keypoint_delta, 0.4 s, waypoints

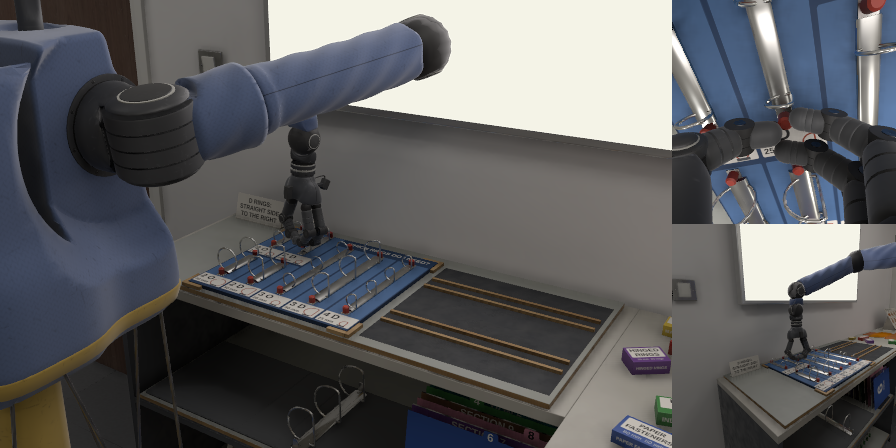R -98 767 1831, -6 100 -5, 64 0 -77, 0, tips 0 -13 160, 15 14 162, -15 2 157. Base. Camera 1599, 0 36 93, 100 1 0

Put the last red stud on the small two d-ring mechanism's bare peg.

R499504498502500502502500502t500509495i500486493m500501500 B500500500
